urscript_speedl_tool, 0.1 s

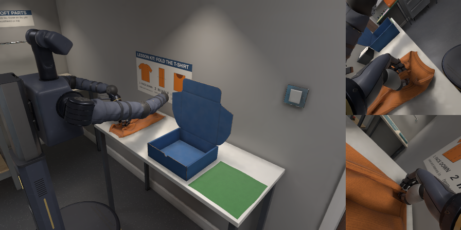R -151 707 1489, -8 94 33, -68 -29 67, 16, tips 15 32 124, 21 63 125, 4 63 125, -13 63 122, -27 64 109. L -305 695 1268, 5 100 -5, -67 7 74, 22, tips 15 -28 124, 21 -64 125, 4 -65 125, -13 -64 122, -27 -65 110. Base. Camera 1549, 1 44 90, 100 -1 0

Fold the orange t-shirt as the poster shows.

speedl(in_tool([-0.003, -0.040, -0.018, 0.28, 0.03, -0.04]), a=5) # right
rq_move(183) # right
set_thumb([0.002, -0.010, 0.003]) # right
set_index([0.000, 0.000, 0.000]) # right
set_middle([0.000, 0.000, 0.000]) # right
set_ring([0.000, 0.000, 0.000]) # right
set_little([0.000, 0.000, 0.000]) # right
speedl(in_tool([-0.004, -0.044, -0.001, 0.35, 0.00, 0.00]), a=5) # left
rq_move(186) # left
set_thumb([0.000, 0.000, 0.000]) # left
set_index([0.000, 0.000, 0.000]) # left
set_middle([0.000, 0.000, 0.000]) # left
set_ring([0.000, 0.000, 0.000]) # left
set_little([0.000, 0.000, 0.000]) # left
set_base([0.000, 0.000, 0.00])
